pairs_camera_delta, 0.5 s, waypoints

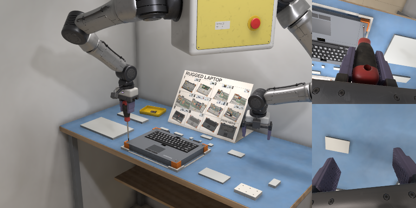R 439 130 1692, 7 87 49, 94 11 -32, 94. L -130 22 1769, 1 94 34, -77 -21 60, 31. Base. Camera 829, -1 -94 -34

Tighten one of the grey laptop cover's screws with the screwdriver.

R: position x=+0 y=+0 z=+0 rotation rx=-0.1 ry=-0.1 rz=-0.1 | L: position x=+1 y=-8 z=-4 rotation rx=-0.2 ry=-55.1 rz=-20.1 grip=-9 | base forward=+0 left=+0 turn_left=+0.0
